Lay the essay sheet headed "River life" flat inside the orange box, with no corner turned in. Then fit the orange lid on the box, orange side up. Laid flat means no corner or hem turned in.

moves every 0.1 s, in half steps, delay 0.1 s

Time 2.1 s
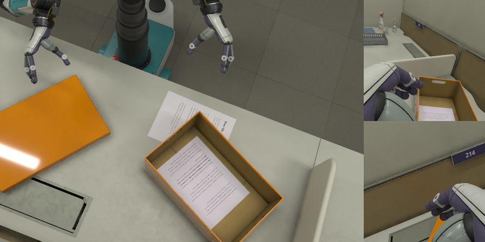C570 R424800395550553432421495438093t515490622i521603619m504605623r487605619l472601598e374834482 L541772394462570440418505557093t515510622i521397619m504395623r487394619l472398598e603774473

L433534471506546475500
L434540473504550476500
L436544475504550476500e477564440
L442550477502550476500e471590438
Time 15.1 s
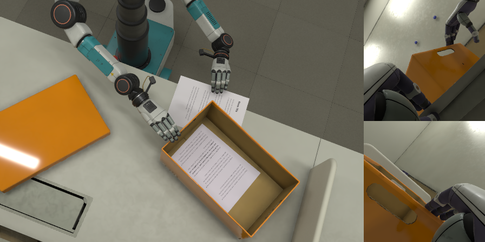C570 R521849365547573450550432446093t515490622i521601620m504603624r487605619l472602598e430818458 L569881420495546411514588545008t522459621i521445621m504428623r488427620l473425608e529854530

hold
Rm500501500
Ri501489503
hold
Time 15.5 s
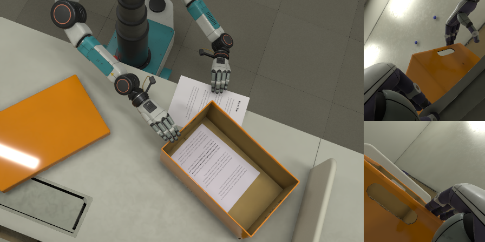C570 R521849365547573451550432446093t515490622i521601620m504603623r487605619l472602598e430818458 L569881420495546411514588545008t522459621i521445621m504428623r488427620l473425608e529854530

Rm500501500
hold
Rm500501499
Ri500488502
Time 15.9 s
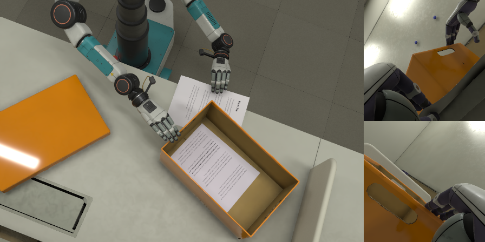C570 R521849365547573451550432446093t515490622i521601620m504604623r487605619l472602598e430818458 L569881420495546411514588545008t522459621i521445621m504428623r488427620l473425608e529854530

hold
Ri500489502
R498508500
Ri500489502
